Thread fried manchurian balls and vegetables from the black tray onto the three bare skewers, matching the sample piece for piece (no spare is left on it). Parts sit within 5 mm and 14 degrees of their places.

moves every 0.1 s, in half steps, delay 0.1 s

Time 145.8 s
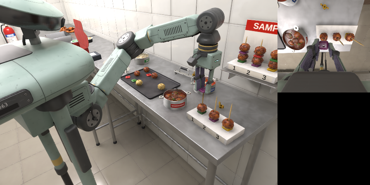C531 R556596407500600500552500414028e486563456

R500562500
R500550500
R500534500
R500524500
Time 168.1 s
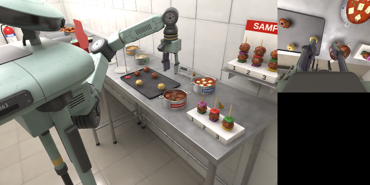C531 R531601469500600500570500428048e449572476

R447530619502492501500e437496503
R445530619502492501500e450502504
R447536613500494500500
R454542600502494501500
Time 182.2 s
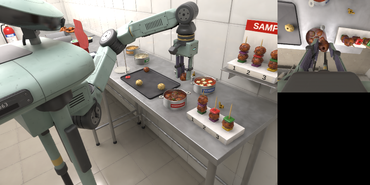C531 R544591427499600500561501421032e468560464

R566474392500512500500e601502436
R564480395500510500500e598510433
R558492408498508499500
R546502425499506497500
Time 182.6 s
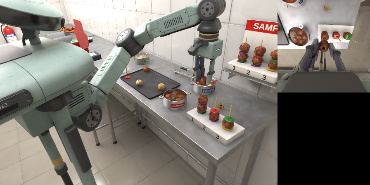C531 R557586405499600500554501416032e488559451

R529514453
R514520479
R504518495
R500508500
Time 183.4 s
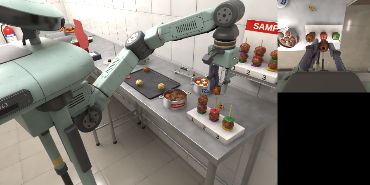C531 R564589393500600500551500414032e496560443

R500524500
R500528500
R499542502
R501554503
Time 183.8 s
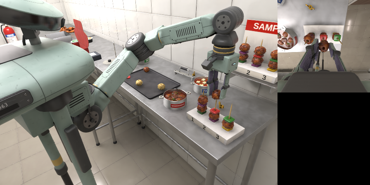C531 R564594393500600500551500414032e496562445

R502554501
R501546498
R498532499
R500520500
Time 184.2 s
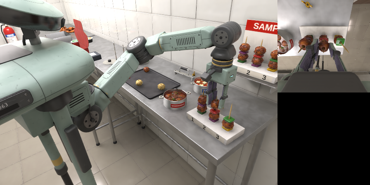C531 R564605393500600500551500414032e497567448

R500508500
R500504500500500500513
hold
hold
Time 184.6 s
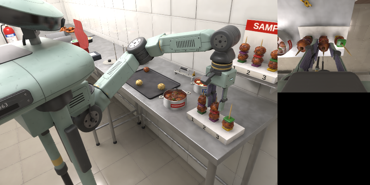C531 R564607393500600500552500414036e497568449

hold
hold
hold
R500484500
R500462500500500500503
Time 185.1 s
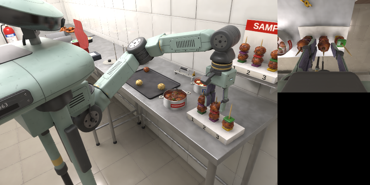C531 R564607393500600500552500414045e497568449

R497430501
R494408511
R482406538500496500500
R471420570502492501500
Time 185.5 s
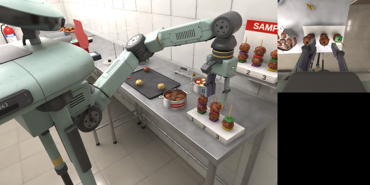C531 R564594394500600500551500414048e496563446

R459456598502490501500
R453488610500488500500e426496561
R448512617500486500500
R447522619500484500500
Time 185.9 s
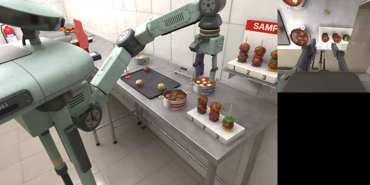C531 R556583412500600500557500418048e484559454

R447526619499484502500
R448528617501484503500
R449526615501484503500
R449526615502482501500
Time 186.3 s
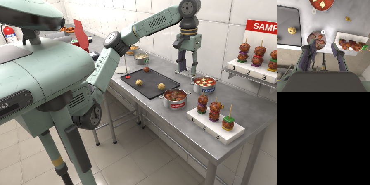C531 R545588437500600500566500425048e467564467

R447526619500482500500
R449526614500482500500
R449528615501482503500
R449528615501482503500e438512514
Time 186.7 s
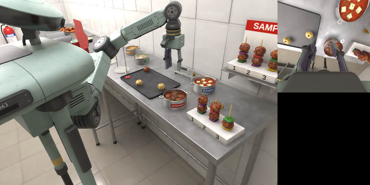C531 R533594461501600500575499434048e452570474

R448528617500482500500e433494504
R448524617500482500500e438496501
R448524617502484501500e454508505
R451526614502484501500
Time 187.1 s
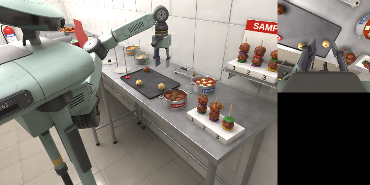C531 R522599486500600499583500445048e439571476

R449528615502484501500
R449528615502486501500
R448532617502488501500
R453536610502488501500
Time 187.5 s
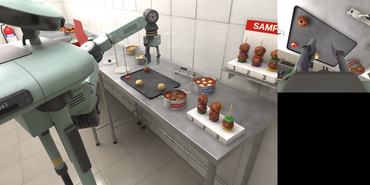C531 R511605510500600499589500454048e433575478

R461538592503490499500
R471542570
R484538539502498501500
R494534517
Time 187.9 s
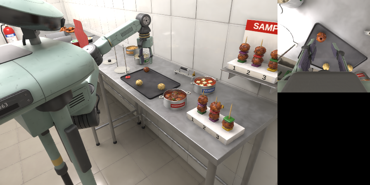C531 R502613529500600500592500460048e433580479

R501522503
hold
R503502499
hold
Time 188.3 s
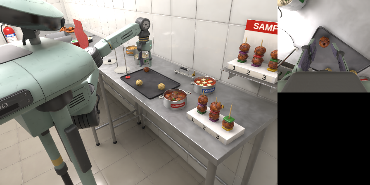C531 R502618532500600500592500460048e432582480

hold
hold
R501510498
R503524497
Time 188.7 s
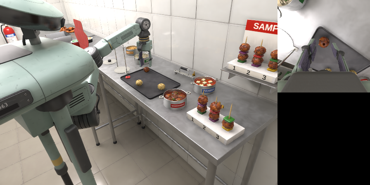C531 R502618532500600500592500460048e432582480

R503532499
R502530501
R500522500
R500516500
